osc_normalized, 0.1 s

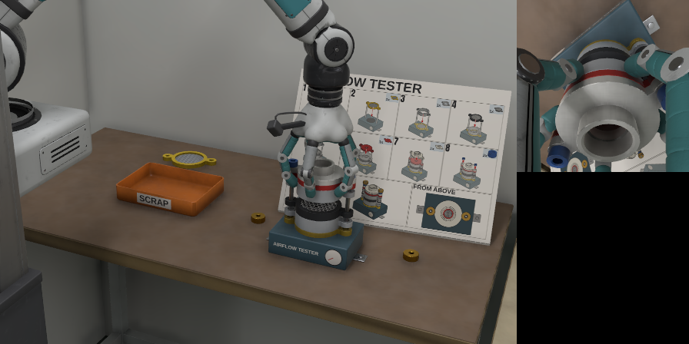R 380 -433 141, 0 1 -100, 100 -4 0, 80, tips 0 -40 146, 42 -14 146, 31 42 146, -30 43 146, -42 -14 146. Camera -783 -767 690, 85 33 -40, 37 -93 2

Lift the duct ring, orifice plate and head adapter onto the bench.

[-0.003, 0.002, 0.080, 0.000, 0.000, 0.000, 0.17, 0.000, 0.000, 0.000, 0.000, 0.000, 0.000, 0.000, 0.000, 0.000, 0.000, 0.000, 0.000, 0.000, 0.000, 0.000]
